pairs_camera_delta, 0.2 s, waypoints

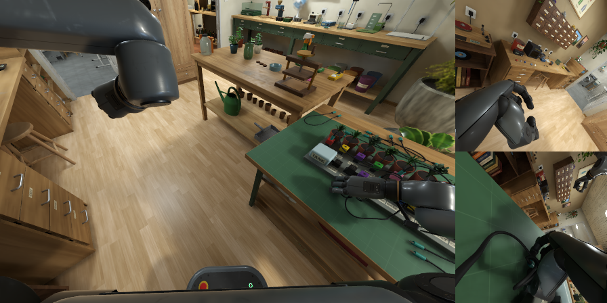R 417 141 581, -8 16 98, -98 -20 -5, 5, tips 17 31 107, 25 62 109, 6 44 75, -13 40 67. L -254 -150 386, -21 -39 90, 90 -43 3, 5, tips 17 -31 108, 25 -61 109, 6 -44 75, -13 -40 66. Base. Head -1 47. Camera 527, 0 -68 -74

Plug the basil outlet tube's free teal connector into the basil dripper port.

R: position x=+0 y=+1 z=+1 rotation rx=-0.1 ry=+0.1 rz=+0.0 grip=+1 thumb thumb_x=+0 thumb_y=+0 thumb_z=+0 index index_x=+0 index_y=+0 index_z=+0 middle middle_x=+0 middle_y=+0 middle_z=+0 ring ring_x=+0 ring_y=+0 ring_z=+0 | L: position x=+0 y=+0 z=+0 grip=-1 thumb thumb_x=+0 thumb_y=+0 thumb_z=+0 index index_x=+1 index_y=+0 index_z=+0 middle middle_x=+0 middle_y=+0 middle_z=+0 ring ring_x=+0 ring_y=+0 ring_z=+0 | base forward=+0 left=+0 turn_left=+0.0
